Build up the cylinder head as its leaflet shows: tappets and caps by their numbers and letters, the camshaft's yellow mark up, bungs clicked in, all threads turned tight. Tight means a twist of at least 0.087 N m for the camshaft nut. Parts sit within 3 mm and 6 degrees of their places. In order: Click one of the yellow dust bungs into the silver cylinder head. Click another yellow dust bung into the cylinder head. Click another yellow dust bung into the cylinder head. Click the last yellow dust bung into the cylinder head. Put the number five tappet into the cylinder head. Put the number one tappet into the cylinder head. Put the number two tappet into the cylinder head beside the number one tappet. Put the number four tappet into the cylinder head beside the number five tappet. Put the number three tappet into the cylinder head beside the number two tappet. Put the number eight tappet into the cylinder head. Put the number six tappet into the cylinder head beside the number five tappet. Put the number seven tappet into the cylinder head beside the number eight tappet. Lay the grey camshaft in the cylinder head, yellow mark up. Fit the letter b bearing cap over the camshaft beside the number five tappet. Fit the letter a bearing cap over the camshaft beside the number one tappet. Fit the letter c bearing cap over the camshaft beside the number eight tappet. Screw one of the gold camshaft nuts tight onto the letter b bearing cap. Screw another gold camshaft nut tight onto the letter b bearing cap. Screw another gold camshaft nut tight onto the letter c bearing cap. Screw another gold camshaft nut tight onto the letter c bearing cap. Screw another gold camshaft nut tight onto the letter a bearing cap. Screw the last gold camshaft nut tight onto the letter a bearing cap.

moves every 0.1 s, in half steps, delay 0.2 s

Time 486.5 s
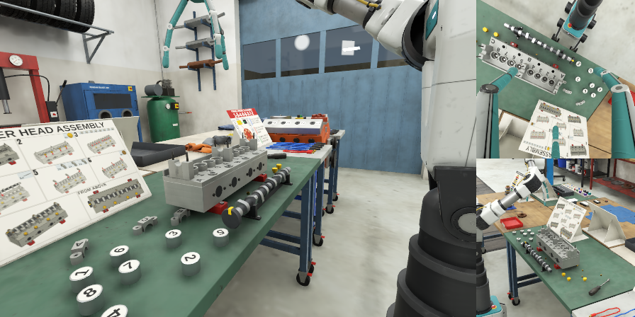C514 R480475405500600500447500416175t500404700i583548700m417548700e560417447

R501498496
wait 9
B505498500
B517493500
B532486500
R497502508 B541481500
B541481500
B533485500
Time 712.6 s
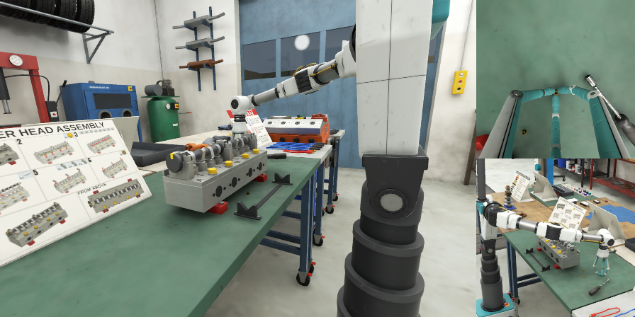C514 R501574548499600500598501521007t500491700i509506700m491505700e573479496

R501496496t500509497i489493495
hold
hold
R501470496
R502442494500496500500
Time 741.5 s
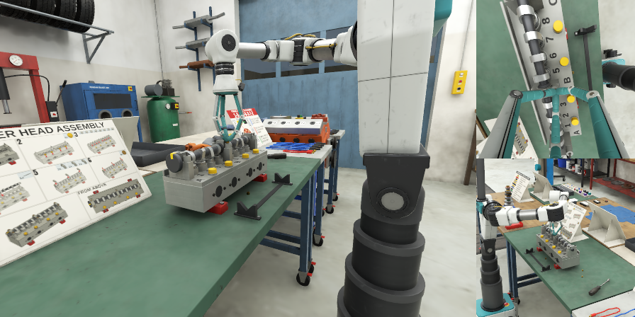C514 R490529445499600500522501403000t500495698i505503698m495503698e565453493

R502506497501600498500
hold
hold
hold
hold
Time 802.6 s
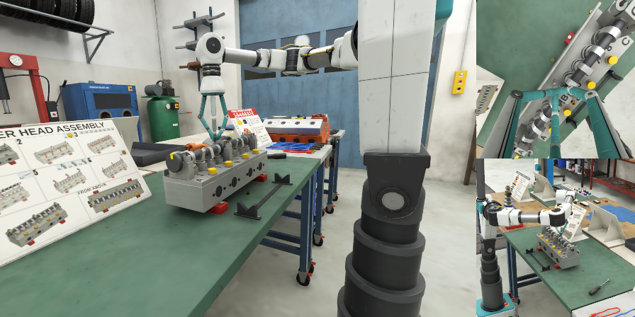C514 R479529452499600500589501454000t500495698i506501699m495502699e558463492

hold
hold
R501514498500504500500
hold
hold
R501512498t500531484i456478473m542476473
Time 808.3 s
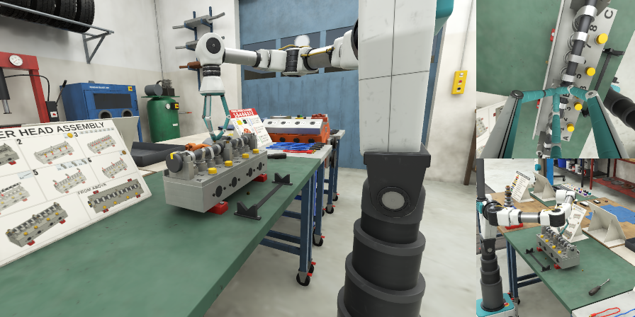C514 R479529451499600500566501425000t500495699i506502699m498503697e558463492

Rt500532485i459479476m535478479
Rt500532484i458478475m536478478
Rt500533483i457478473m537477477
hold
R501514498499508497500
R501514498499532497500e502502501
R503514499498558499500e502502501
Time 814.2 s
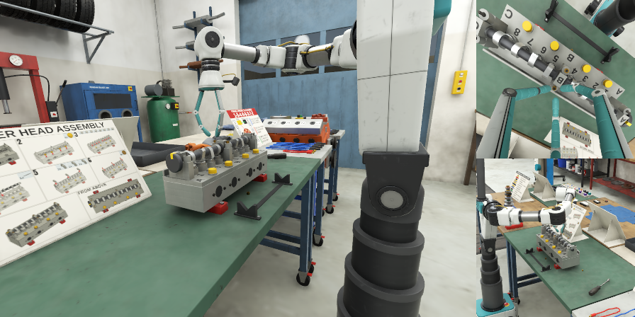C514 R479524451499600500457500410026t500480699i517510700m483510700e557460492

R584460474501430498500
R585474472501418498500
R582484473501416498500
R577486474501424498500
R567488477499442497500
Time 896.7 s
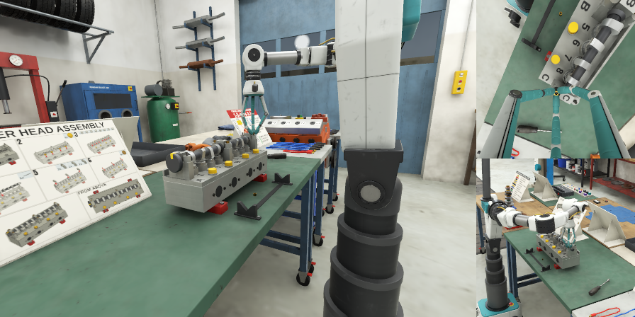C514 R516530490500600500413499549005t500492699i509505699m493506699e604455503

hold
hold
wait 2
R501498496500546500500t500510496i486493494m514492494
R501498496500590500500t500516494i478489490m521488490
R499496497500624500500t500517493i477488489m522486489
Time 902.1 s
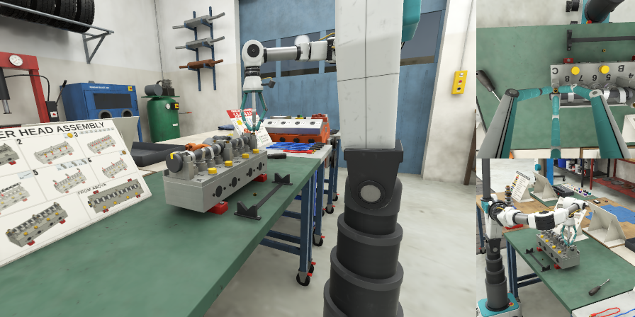C514 R516527490500600499413500450013t500487699i511506700m489507700e604450502

R502498497502354501500t500502500i499500500m501499500
R501496496502350501500t500505499i494497498m506496498
R501498496500350500500t500498501i503502501m497502501
R499498497500350500500e504508501
R501498498500350500500t500498501i503502501m497502501
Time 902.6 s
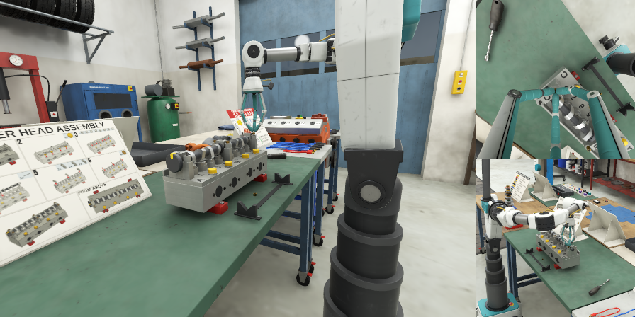C514 R516527490500600500492500400001t500492698i506503698m494503698e603451503

R501496498502350501500
R502496497502350501500e506504499
R501498496502350501500
R501498496500350500500
R501498496500350500500
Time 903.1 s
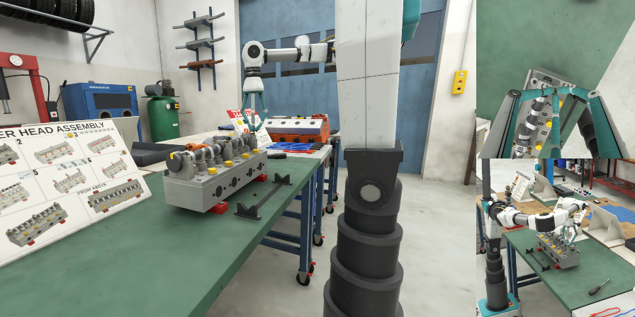C514 R516527490500600500586500448007t500490699i509505699m491505699e604453503

R501498498500352500500e507506500
R501498498502352501500
R499496497502350501500
R499496497500350500500e504506501
R499498497500350500500
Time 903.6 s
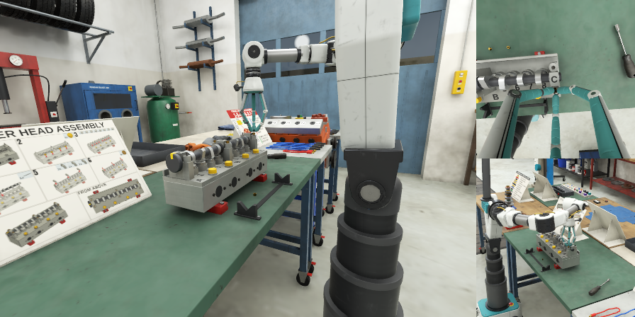C514 R516527490499600500585501553007t500490699i509505699m491505699e604453503

R499498497500350500500
R501498496500350500500e504504501
R502498497500350500500
R501498498500350500500
R501506498500350500500e500506500
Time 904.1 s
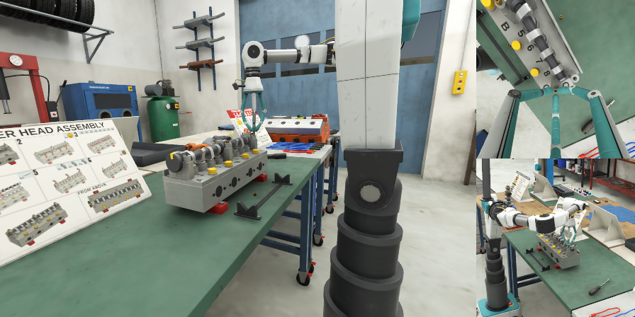C514 R516527490500600499490501599007t500490699i509505699m491505699e604454503

R499514497500358500500
R501514496500400500500
R501506496500448500500
hold
R501498498502496501500
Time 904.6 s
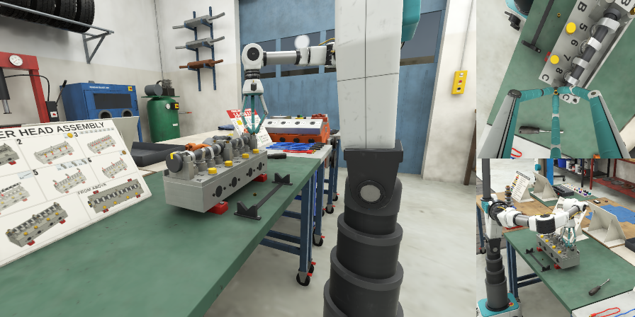C514 R516529490500600499413501548008t500490699i509506699m491505699e603455503

hold
Ri499499500
Rt500503500i500499500m502499500
R501500496t500505500m504497500
R501504496t500501500
Rt500504498i494497498m505497498
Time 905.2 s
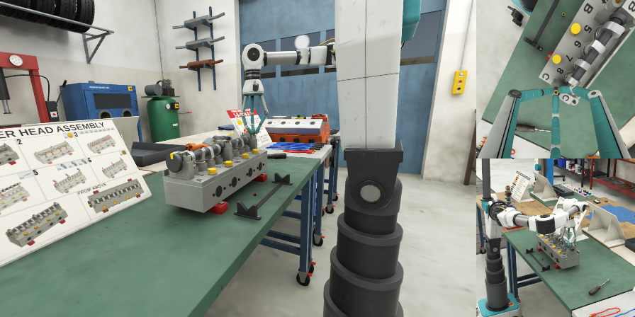C514 R516529490500600500411500545008t500490700i510506700m491505700e604455503

R499502497500508500500t500510495i486492494m513493493
R499500497500550500500t500513495i483491493m516492492
R499498497500596500500e506498499
R499498497500632500500
R499498497500646500500t500513496i482493493m516489493
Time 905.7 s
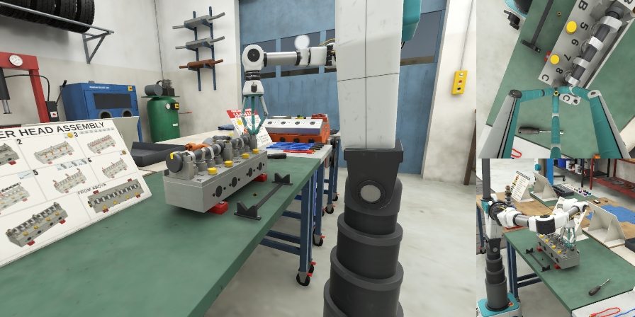C514 R516530490500600500418500558005t500492699i509504699m493505699e603456503

R499498497500650500500t500514495i478496492m517486492
R498498499500650500500t500515494i475500491m519484490e506500499
R499498502500650500500t500516493i482508495m521481488
R499498502502650501500t500515494i481510496m520480488
R498498503502650501500t500514494i482499493m518481489e508496498
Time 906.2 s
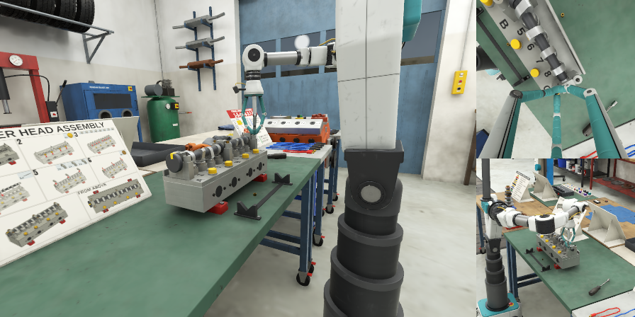C514 R516530489500600499511501599003t500494698i506494696m494507699e604455503

R499498504502650501500t500515494
R501498506500650500500
R501500506501650498500i480498493m517495493
R504502505501652498500e503498499
R505502503501650498500t500497502i501509504m499507504
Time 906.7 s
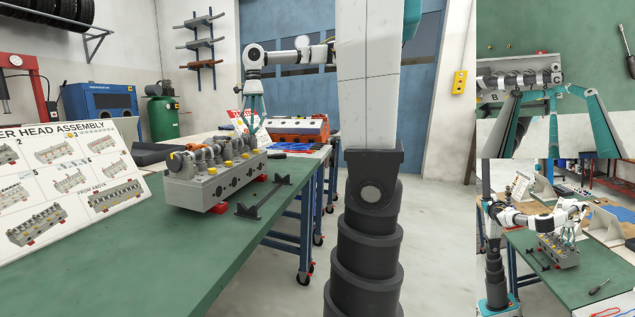C514 R515530489499600500594501535000t500494698i505494696m496496696e604454503

R506502502501650498500i498508504m501505504
R506504502499650497500m497507502e500498500
R507506500499650497500t500501500i497507501m506500498
R507506500499650497500t500505498i493506498m512495494e498494499
R507508497499650497500i491504498m511496496
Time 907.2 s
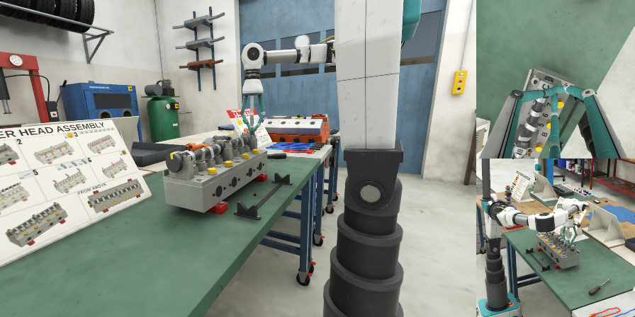C514 R515529490499600500573501431002t500494699i505494698m492502700e604454503

R505506496499650497500t500505498m510497497
R506506494500650500500t500505499i489502498m511497497e503502499
R506506494498650499500t500506498i487502497m512496496e501496498
R506506494498650499500t500506498i485501496m513495495
R504508493498642499500t500507497i484500495m514494494
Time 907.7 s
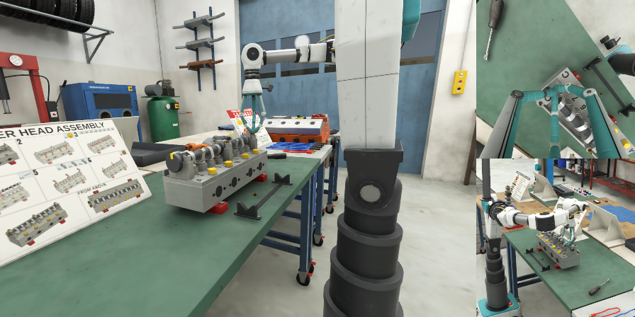C514 R515529491500600501471501404000t500497698i508495698m495501698e603452503

R504508493499600497500t500508497i482499495m515493494
R504506491499554497500t500509496i481499493m516493493
Rt500511496i480498493m518492492
Ri478497492m519491491
Rt500513495i477497492m521490491
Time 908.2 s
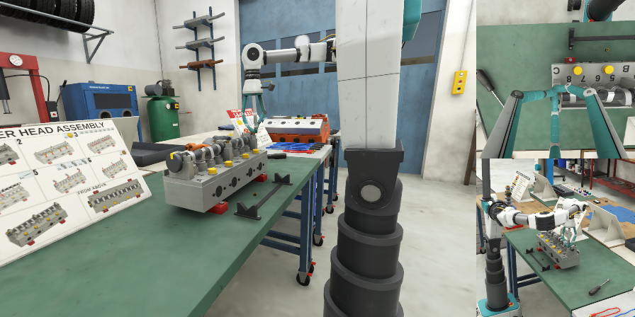C514 R516529491500600501412501453000t500497697i507495698m495501698e603451503

R501504491i478494491
R501494491t500508497i484497494m515493494
R501484491500492500500t500499500i495503499m505499498
R501482491500452500500t500493502i502507502m497504501
R503486492499406502500t500493502i503507502m496504501e508504498
R502494497500372500500i501507501e510504499
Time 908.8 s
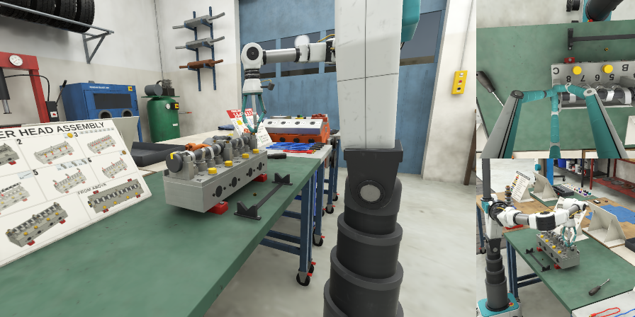C514 R516528490501600500413501452000t500496698i508495698m495502699e603451503

R501498498500360500500i499505500
R501498498500356500500
R502498497500356500500e503506499
R502498497500356500500i500501500
R499496497500356500500
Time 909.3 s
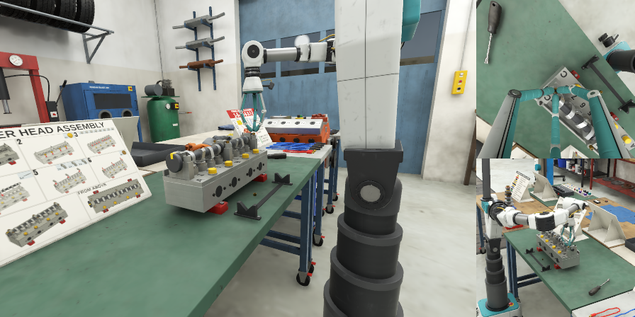C514 R516527490500600500487500401007t500490699i509505700m491505700e603452503

R501498496500354500500
R499498497502354501500e503506499
R501498498502356501500
R501496498502356501500
R502498497500356500500
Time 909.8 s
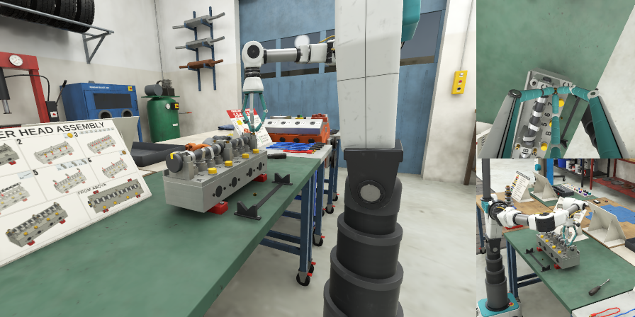C514 R516527490500600500581500442007t500490699i509505700m491505700e604453503

R499498497500354500500e503504499
R499498497500356500500
R499496497500356500500
R501498496500356500500
R502500497500354500500e507504500
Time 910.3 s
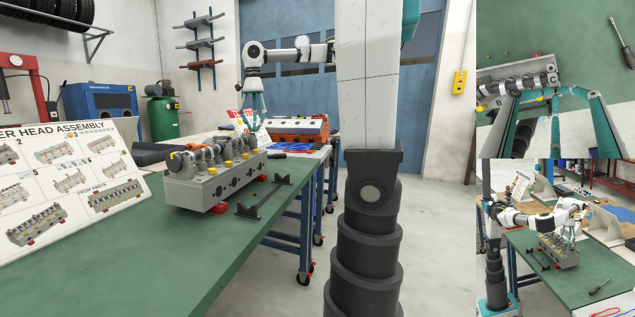C514 R516527490500600500590500543007t500490699i509505700m491505700e604453503

R501506498500354500500
R502514497500364500500
R499514497500404500500
R499508497500448500500
hold
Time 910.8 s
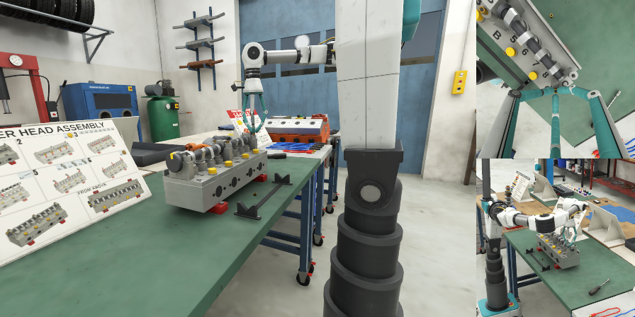C514 R516529490500600499508501600007t500490699i509505700m491505700e604454503

hold
Ri502499501
R502500497500502500500m503499500
R502504497i502500501m505498500
R502506497m505497500
Rt500505498i496496498m505497497
R499506497500508500500t500508497i492494497m509495495
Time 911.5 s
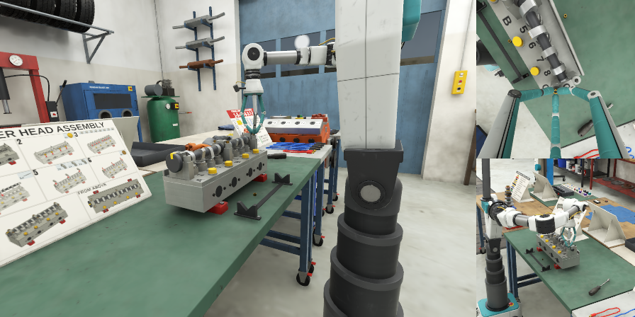C514 R516529490500600500494500600006t500490700i508506699m492504700e604455503

R499506497500548500500
R499504497500594500500t500506498e506498499
R501506496500630500500
R501506496500642500500t500504499m508495497
R501506496500646500500t500505499i492495497m509494497
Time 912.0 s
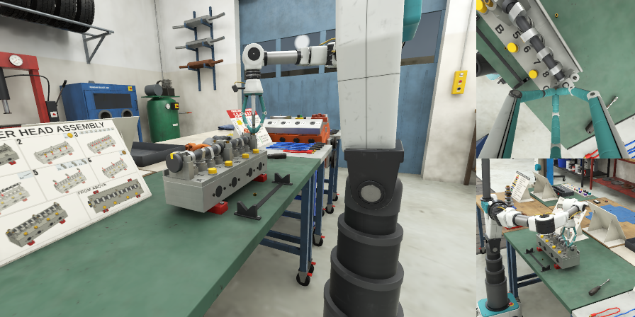C514 R516529490499600500516500599000t500494697i506504698m495503698e604455503

R499506497500648500500t500505498i490494496m510493496e507502500
R501506498500648500500t500506498i489494496m511492496
R501506498500648500500t500507497i488493495m512492495e506498499
R501506498500646500500t500508497i486493494m513491494
R501506498500646500500t500510497i485492494m515490494
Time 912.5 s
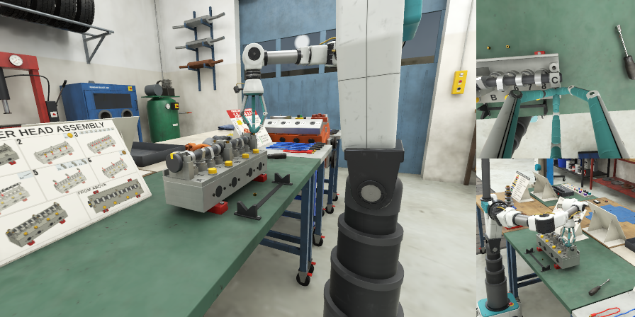C514 R516529490499600500594501535000t500495697i506503698m496504698e604454503

R501506498498646499500t500511496i484491493m516490493e503500499
R501506498498648499500t500512496i482491492m517489492
R501506498500648500500t500513495i481490491m519488491
R501506498501648498500e503494499
R503506499501648498500
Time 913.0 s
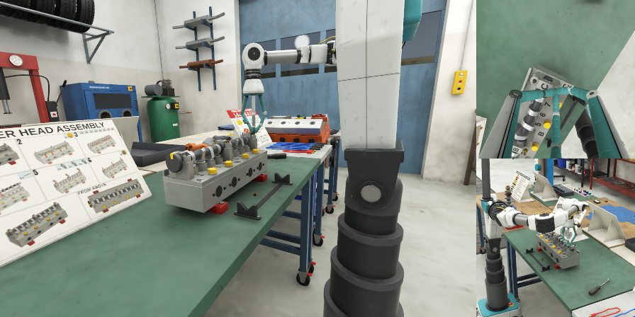C514 R516529490500600500576500435000t500495697i506502698m496503698e604454503

R503506499498648499500
R503506499500648500500
R503506499500646500500e503502499
R503506499500646500500
R503506499498638499500
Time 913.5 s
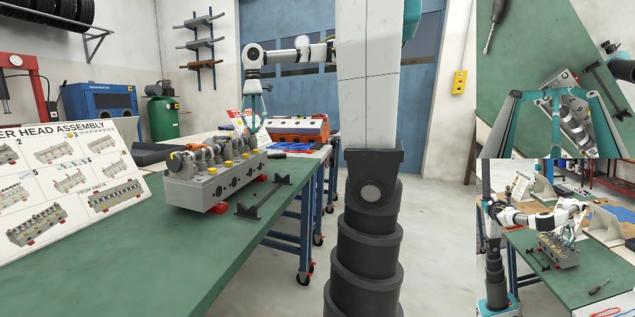C514 R515529490500600500479500402000t500495697i506502698m496503698e603453503

R504506498498600499500e506498499
hold
R504506498501520498500
hold
hold
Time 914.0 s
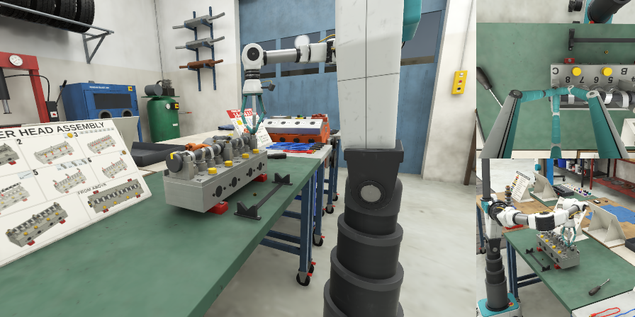C514 R515529490500600500413500450000t500495697i506503698m496504698e603452503

hold
R504494498
R504484498498492499500t500508497i486493494m513491494
R504482498500452500500t500501500i496498499m503497499
R502484497500408500500t500495502i503502501m496501501
